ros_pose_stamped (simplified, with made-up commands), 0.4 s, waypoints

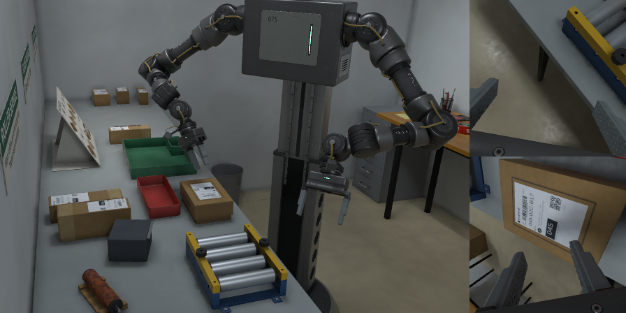R 330 -219 951, 17 54 -82, -25 -78 -57, 50. L 485 274 952, 58 3 -82, 0 -100 -4, 110. Base. Camera 1661 596 1570, -83 -43 -35, -47 88 4
right_pose: {position: {x: 0.3305, y: -0.2187, z: 0.9509}, orientation: {x: -0.943, y: 0.150, z: -0.046, w: 0.294}}
right_gripper: {position: 0.0505}
left_pose: {position: {x: 0.4848, y: 0.2736, z: 0.9520}, orientation: {x: -0.953, y: 0.006, z: -0.303, w: 0.018}}
left_gripper: {position: 0.1100}
base: {forward: 0.0000, left: 0.0000, turn_left: 0.000}

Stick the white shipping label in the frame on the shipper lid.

right_pose: {position: {x: 0.3105, y: -0.2892, z: 0.9798}, orientation: {x: -0.949, y: 0.121, z: -0.041, w: 0.288}}
left_pose: {position: {x: 0.4846, y: 0.2737, z: 0.9520}, orientation: {x: -0.953, y: 0.006, z: -0.303, w: 0.018}}
